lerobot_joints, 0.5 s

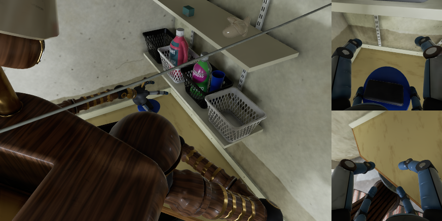R joints 76 57 -122 128 -134 53 -13, 505 -85 380, 27 53 -81, -17 -80 -58, 94, tips 0 -57 179, 57 0 179, 0 57 179, -56 0 179. L joints 31 49 -79 66 -130 26 -47, 946 50 372, 68 -47 -56, -7 -80 59, 195, tips 0 109 178, 101 0 182, 3 -118 174, -117 3 174. Torso joints 764. Camera -179 -361 1395, 69 20 -69, 30 -95 2
{"right_j1.pos": 75.5, "right_j2.pos": 57.2, "right_j3.pos": -121.9, "right_j4.pos": 128.0, "right_j5.pos": -134.4, "right_j6.pos": 52.7, "right_j7.pos": -13.0, "right_grip.pos": 48, "right_thumb_x.pos": 0.0, "right_thumb_y.pos": -56.7, "right_thumb_z.pos": 178.9, "right_index_x.pos": 56.6, "right_index_y.pos": 0.0, "right_index_z.pos": 178.7, "right_middle_x.pos": 0.0, "right_middle_y.pos": 56.6, "right_middle_z.pos": 178.7, "right_ring_x.pos": -56.5, "right_ring_y.pos": 0.0, "right_ring_z.pos": 178.7, "left_j1.pos": 31.2, "left_j2.pos": 48.6, "left_j3.pos": -78.8, "left_j4.pos": 66.0, "left_j5.pos": -130.3, "left_j6.pos": 25.9, "left_j7.pos": -47.0, "left_grip.pos": 100, "left_thumb_x.pos": 0.0, "left_thumb_y.pos": 108.7, "left_thumb_z.pos": 178.3, "left_index_x.pos": 100.6, "left_index_y.pos": 0.0, "left_index_z.pos": 181.9, "left_middle_x.pos": 2.9, "left_middle_y.pos": -117.6, "left_middle_z.pos": 173.6, "left_ring_x.pos": -116.6, "left_ring_y.pos": 2.8, "left_ring_z.pos": 174.0, "t1.pos": 763.9}

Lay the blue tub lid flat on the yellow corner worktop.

{"right_j1.pos": 75.5, "right_j2.pos": 57.2, "right_j3.pos": -121.9, "right_j4.pos": 127.9, "right_j5.pos": -134.4, "right_j6.pos": 52.7, "right_j7.pos": -13.0, "right_grip.pos": 48, "right_thumb_x.pos": 0.0, "right_thumb_y.pos": -57.2, "right_thumb_z.pos": 178.8, "right_index_x.pos": 56.8, "right_index_y.pos": 0.0, "right_index_z.pos": 179.0, "right_middle_x.pos": 0.0, "right_middle_y.pos": 56.8, "right_middle_z.pos": 179.0, "right_ring_x.pos": -56.7, "right_ring_y.pos": 0.0, "right_ring_z.pos": 179.0, "left_j1.pos": 30.9, "left_j2.pos": 48.6, "left_j3.pos": -78.6, "left_j4.pos": 65.9, "left_j5.pos": -130.6, "left_j6.pos": 26.0, "left_j7.pos": -46.8, "left_grip.pos": 98, "left_thumb_x.pos": 0.0, "left_thumb_y.pos": 108.5, "left_thumb_z.pos": 178.4, "left_index_x.pos": 100.3, "left_index_y.pos": 0.0, "left_index_z.pos": 182.0, "left_middle_x.pos": 0.3, "left_middle_y.pos": -113.5, "left_middle_z.pos": 175.5, "left_ring_x.pos": -112.1, "left_ring_y.pos": 0.5, "left_ring_z.pos": 176.1, "t1.pos": 763.9}
